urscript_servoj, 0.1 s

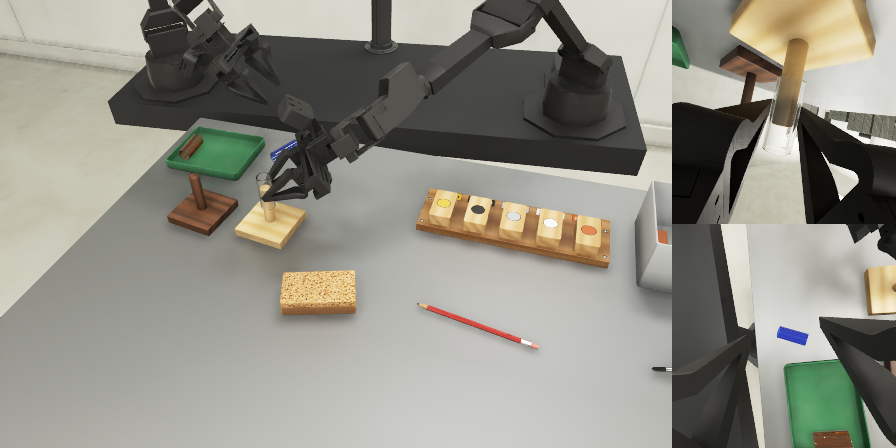R joints 40 5 103 34 53 115, 342 -110 147, -1 59 -81, 100 -1 -2, 66. L joints 41 47 60 58 26 -70, 544 -50 79, 35 -80 -49, 92 39 2, 24. Camera 1205 261 646, -71 -21 -67, -24 97 -5
servoj([0.7039, 0.0900, 1.7919, 0.6017, 0.9213, 2.0024]) # right
rq_move(0) # right
servoj([0.7142, 0.8245, 1.0548, 1.0177, 0.4530, -1.2221]) # left
rq_move(162) # left

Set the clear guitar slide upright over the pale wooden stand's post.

servoj([0.7147, 0.8514, 1.0708, 1.0878, 0.4303, -1.3003]) # left
rq_move(178) # left
